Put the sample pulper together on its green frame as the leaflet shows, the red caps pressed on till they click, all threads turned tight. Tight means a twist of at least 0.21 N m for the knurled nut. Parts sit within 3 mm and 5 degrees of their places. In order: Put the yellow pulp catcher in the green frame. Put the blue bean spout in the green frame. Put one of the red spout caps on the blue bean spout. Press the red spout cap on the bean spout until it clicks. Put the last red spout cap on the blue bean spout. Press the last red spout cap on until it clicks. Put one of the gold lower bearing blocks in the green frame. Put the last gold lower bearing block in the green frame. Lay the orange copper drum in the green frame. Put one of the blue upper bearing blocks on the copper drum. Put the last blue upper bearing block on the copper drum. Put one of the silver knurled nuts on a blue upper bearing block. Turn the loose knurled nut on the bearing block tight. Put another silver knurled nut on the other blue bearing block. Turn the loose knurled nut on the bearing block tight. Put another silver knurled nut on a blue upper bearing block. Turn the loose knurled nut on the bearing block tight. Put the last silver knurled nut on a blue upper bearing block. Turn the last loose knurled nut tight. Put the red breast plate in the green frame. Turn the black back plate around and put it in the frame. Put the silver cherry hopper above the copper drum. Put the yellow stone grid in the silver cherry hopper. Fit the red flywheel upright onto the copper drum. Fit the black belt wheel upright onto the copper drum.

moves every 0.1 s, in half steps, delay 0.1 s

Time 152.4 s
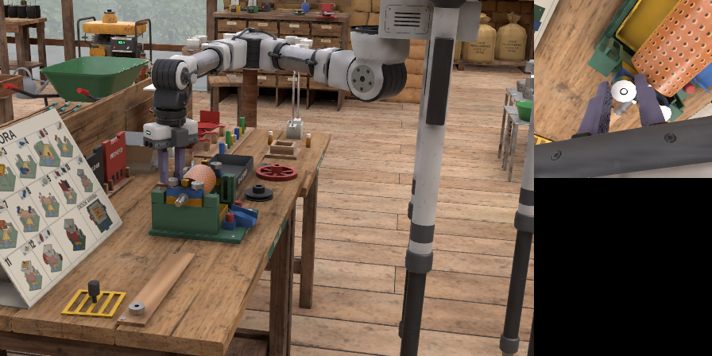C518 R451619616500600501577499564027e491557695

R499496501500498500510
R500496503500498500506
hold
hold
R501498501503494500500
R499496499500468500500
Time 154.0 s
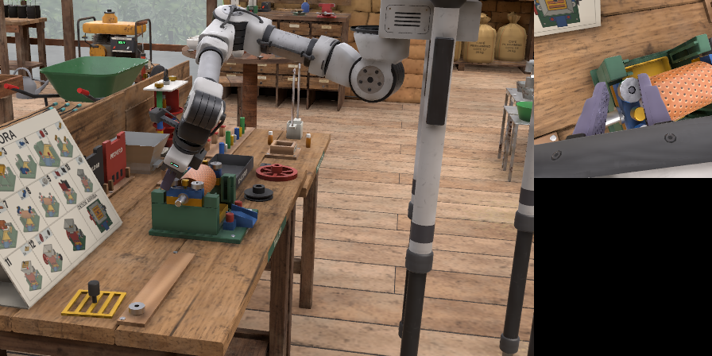C518 R450618613463578551528457586035e479541666

R502514473
R486514477
R475514488
R473514504
R477514519
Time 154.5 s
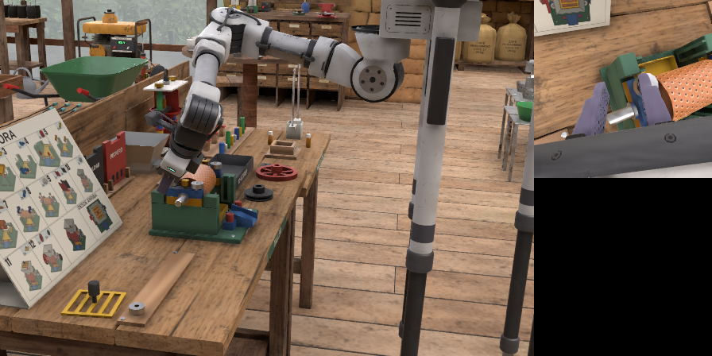C518 R446619609463578551528456586034e478542662

R490514530
R505514531
R519514523e507508527
R527514510e504510518
R527514493e499512504
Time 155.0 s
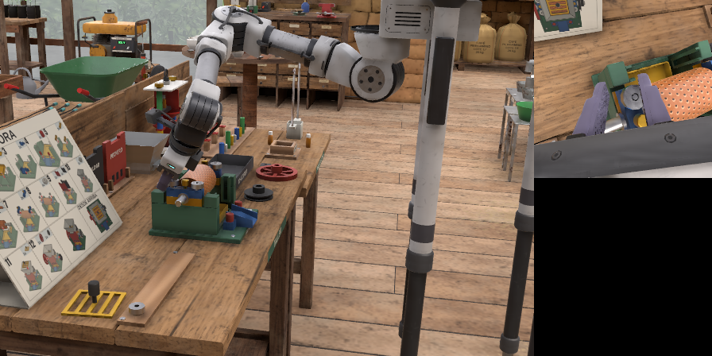C518 R449619614463577551528457586034e479541667

R522514482
R508514473
R493514473
R480514483
R472514497
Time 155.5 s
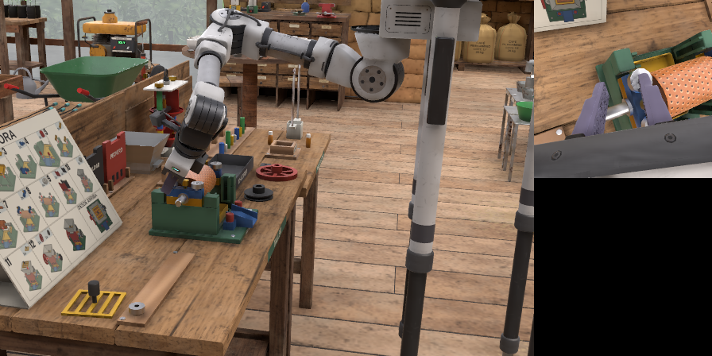C518 R448619608463577552528456585035e478543663

R473514512
R481514524
R497514531
R512514530
R525514517
